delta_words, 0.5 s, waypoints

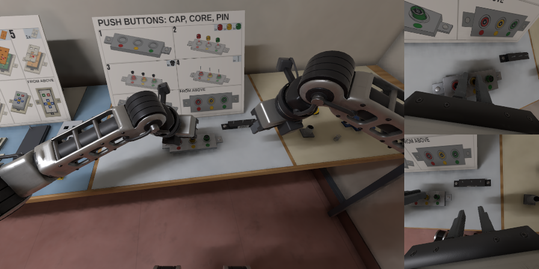R 150 347 318, -14 91 39, 94 0 34, 30. L -41 415 351, 30 84 45, 95 -21 -24, 18. Base. Head 0 50. Camera 446, 0 76 65, 100 0 0

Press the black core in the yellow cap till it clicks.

R down 1 away 2 tipaway 0 L left 23 up 19 near 2 tipnear 2 tipleft 2 close 1 B500500500
